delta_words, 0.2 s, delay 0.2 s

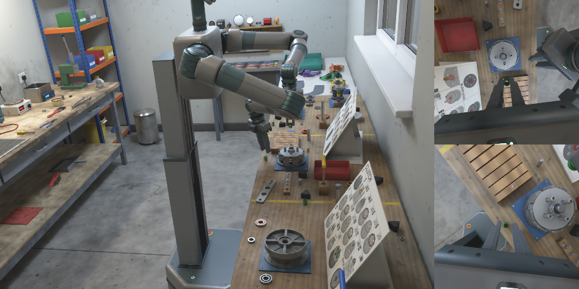R 161 888 1933, 17 98 11, 55 0 -83, 31. L 291 760 1936, 0 100 0, -99 0 17, 17. Base. Camera 953, -4 40 92, 100 10 0

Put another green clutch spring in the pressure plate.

R near 1 L left 3 down 52 near 41 cw 2 close 9 B500500500
